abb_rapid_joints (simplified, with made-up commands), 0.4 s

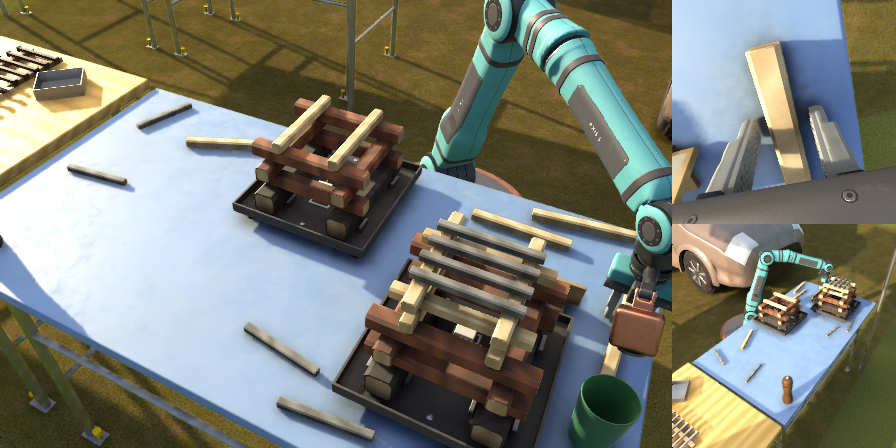R joints -40 14 94 0 72 47, 622 465 16, 0 0 -100, 13 99 0, 42. Base. Camera 1428 260 849, -67 -30 -68, -41 91 -1
MoveAbsJ [-39.7,14.2,93.6,-0.3,72.1,47.1], v10, fine, tool0;
g_MoveTo 41.8;
Set_base [0.0,0.0,0.0];

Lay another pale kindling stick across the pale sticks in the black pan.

MoveAbsJ [-39.7,14.1,93.5,-0.3,72.3,47.2], v10, fine, tool0;
g_MoveTo 0.0;
